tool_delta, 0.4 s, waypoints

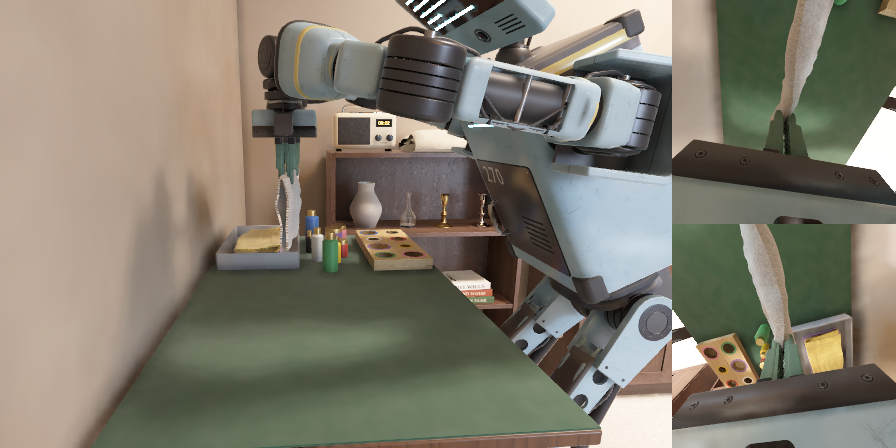R -98 79 957, 0 100 0, -100 0 -4, 4. L -92 78 782, 0 100 0, 100 0 5, 4. Base. Camera 338, 0 21 98, 100 0 0

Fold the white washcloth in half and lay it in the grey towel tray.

R499500500500500500496 L500500500500500500496 B521432490
